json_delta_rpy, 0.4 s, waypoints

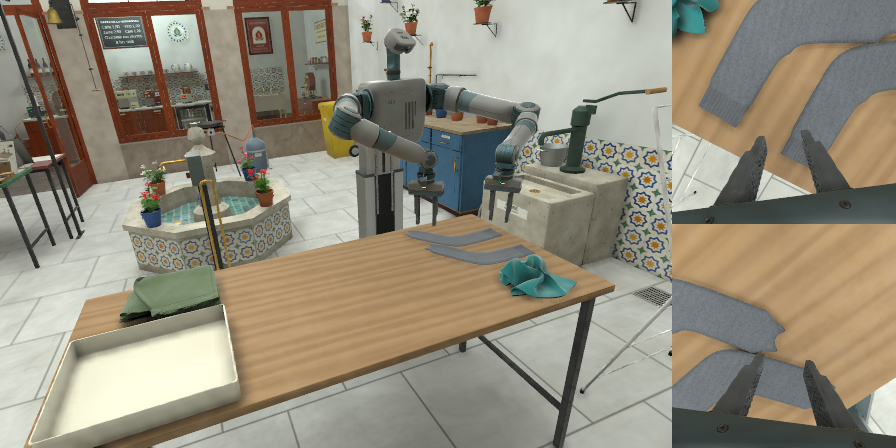R 539 -130 105, 1 1 -100, -75 -66 -2, 55. L 647 138 102, -1 -2 -100, -80 -60 2, 48. Base. Camera 1775 -960 728, -87 31 -39, 37 93 -7

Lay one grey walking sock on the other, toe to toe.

{"right": {"position": {"x": 19.5, "y": 3.9, "z": -21.5}, "rotation": {"roll": 0.8, "pitch": -1.0, "yaw": -6.4}}, "left": {"position": {"x": 65.1, "y": 16.4, "z": -19.1}, "rotation": {"roll": -0.4, "pitch": 0.5, "yaw": 28.4}}, "base": {"forward": 0.1, "left": 0.1, "turn_left": 0.0}}
